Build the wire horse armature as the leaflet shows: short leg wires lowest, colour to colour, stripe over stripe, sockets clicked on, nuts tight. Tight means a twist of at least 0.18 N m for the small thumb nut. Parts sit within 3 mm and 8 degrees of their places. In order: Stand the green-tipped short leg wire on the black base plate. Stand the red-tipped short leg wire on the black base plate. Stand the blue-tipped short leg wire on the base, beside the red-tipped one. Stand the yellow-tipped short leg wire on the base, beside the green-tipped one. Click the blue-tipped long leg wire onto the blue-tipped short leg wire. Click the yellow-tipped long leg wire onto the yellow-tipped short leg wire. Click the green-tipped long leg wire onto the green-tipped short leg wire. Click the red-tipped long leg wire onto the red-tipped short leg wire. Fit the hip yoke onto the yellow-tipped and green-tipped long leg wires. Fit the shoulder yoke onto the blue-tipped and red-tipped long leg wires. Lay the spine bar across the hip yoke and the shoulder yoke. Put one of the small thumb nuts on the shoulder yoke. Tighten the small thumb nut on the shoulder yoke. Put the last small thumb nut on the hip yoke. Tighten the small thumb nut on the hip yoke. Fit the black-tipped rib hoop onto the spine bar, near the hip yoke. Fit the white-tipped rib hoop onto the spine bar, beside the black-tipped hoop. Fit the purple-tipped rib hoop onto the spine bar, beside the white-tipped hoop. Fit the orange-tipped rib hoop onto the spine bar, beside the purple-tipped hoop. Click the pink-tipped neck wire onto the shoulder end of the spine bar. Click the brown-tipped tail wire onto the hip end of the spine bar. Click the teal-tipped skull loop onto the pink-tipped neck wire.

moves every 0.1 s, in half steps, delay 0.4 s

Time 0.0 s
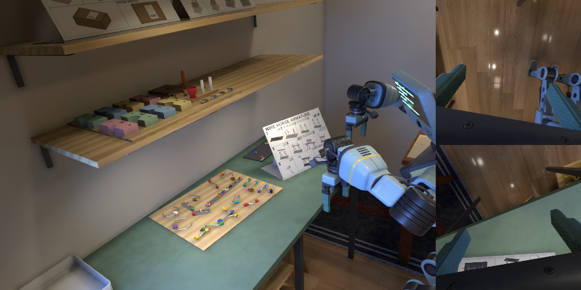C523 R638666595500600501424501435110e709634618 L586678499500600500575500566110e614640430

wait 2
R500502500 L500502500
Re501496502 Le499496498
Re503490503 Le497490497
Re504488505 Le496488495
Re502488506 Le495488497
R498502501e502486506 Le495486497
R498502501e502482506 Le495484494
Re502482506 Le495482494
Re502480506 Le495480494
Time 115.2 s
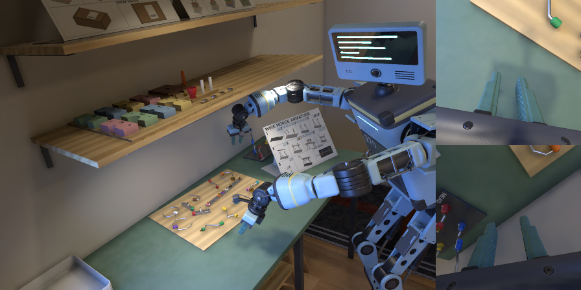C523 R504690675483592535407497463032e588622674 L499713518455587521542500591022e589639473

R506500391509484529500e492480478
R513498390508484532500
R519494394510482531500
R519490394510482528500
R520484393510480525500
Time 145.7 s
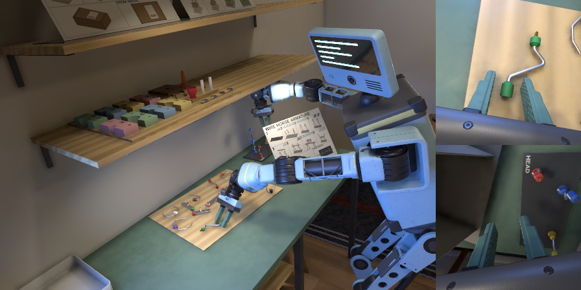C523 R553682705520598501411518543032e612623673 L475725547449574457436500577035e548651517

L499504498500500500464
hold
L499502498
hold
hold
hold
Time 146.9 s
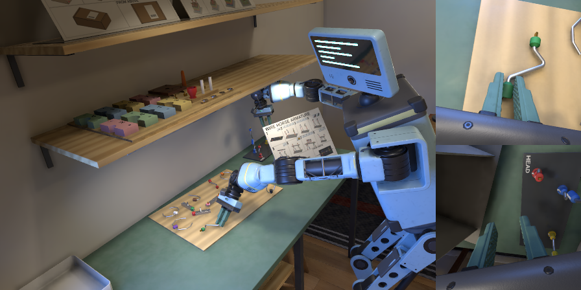C523 R553682705520598501411518543032e612623672 L475725547449574457435500576015e548652518

L489470452494530518500e475472409
L489476452494530518500e482484409
L489476452494530518500e489488408
R489498486500506500500 L489476455495532519500e494494411
R472498466500512503500 L490476456495532519500e500496412
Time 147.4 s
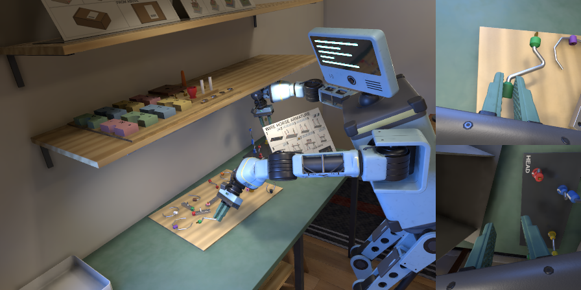C523 R553682705520598501411518543036e612623673 L473713540437568462446497584015e541639502

R453498440500520503500 L494478458494530518500e504494419
R440496420499526506500 L498476463492530519500e507496424
R432496411499530506500 L501472473494532521500e510502427
R430494412498532507500 L505472478494530521500e514508429
R431498409497532505500 L511470485491530520500e516512435
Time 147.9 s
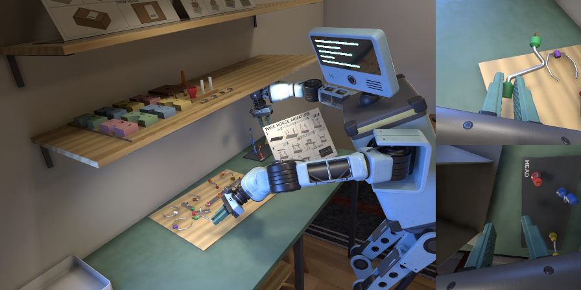C523 R551681703520598500413518545036e610623671 L471707529420556478471495595015e538636478

R433496410497532505500 L516466494492530522500e517504445
R439502407498532504500 L520468502492530522500e516504450
R443504402495532504500 L525464508489530522500e517508455
R454510398493530501500 L527466511489528522500e517508460
R468514395487530497500 L526464515491528523500e516508463
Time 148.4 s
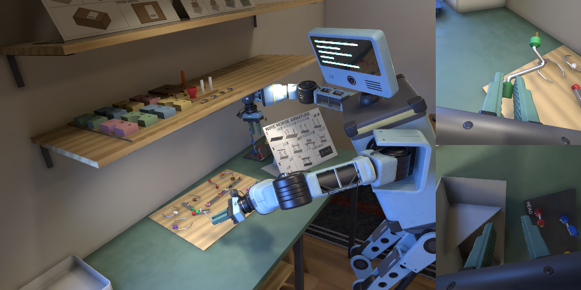C523 R533680679513599494428514568036e601623664 L472699521407538501502501600015e541636458

R489526392482530494500 L526468515490526526500e516514466
R509532391480528491500 L523468515490524526500e514512473
R516520394477524488500 L521468516490524526500
R515506392474524485500 L521472516490524529500
R509488391472522482500 L520474518490524529500
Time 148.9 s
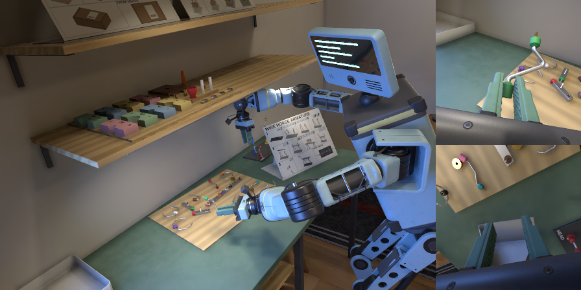C523 R520682652509598485451518585036e592624654 L478690523405520524527513595015e546637447

R504474395472520482500 L521474519490522529500e512516483
R498464400473520480500 L524474519490520529500e511518485
R495456400473520480500 L528474521489520530500e507508489
R492450403473522480500 L531470521489518530500e503498495
R490450410473522480500 L536470522489518530500e502496496
